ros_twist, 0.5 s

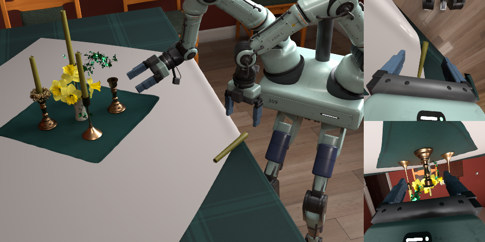R 247 -569 94, 73 -57 -38, 61 79 0, 94. L 279 -127 97, 0 0 -100, 18 98 0, 94. Camera 1510 396 1021, -70 -43 -58, -50 87 -4

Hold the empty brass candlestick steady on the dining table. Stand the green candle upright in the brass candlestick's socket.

right_twist: {linear: {x: 0.018, y: -0.010, z: -0.010}, angular: {x: 0.01, y: -0.02, z: 0.00}}
right_gripper: {position: 0.070}
left_twist: {linear: {x: 0.010, y: -0.002, z: -0.020}, angular: {x: 0.00, y: 0.00, z: 0.00}}
left_gripper: {position: 0.070}
